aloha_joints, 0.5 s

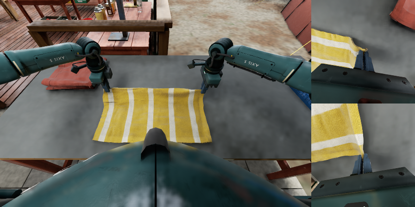R joints 76 40 -85 83 -101 84 -47, 529 -227 858, 2 -1 -100, 100 0 2, 5. L joints 83 40 -95 80 -94 78 -49, 539 233 857, 3 -1 -100, 100 0 3, 4. Torso joints 378. Base. Head 0 52. Camera 104 0 1299, 61 0 -79, 0 -100 0
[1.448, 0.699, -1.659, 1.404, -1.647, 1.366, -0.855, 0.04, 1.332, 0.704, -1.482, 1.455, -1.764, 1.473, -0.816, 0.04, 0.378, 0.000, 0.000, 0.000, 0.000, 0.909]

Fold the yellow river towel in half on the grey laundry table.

[1.483, 0.815, -1.650, 1.630, -1.669, 1.392, -0.746, 0.00, 1.350, 0.806, -1.468, 1.675, -1.766, 1.508, -0.702, 0.00, 0.378, 0.000, 0.000, 0.000, -0.002, 0.908]
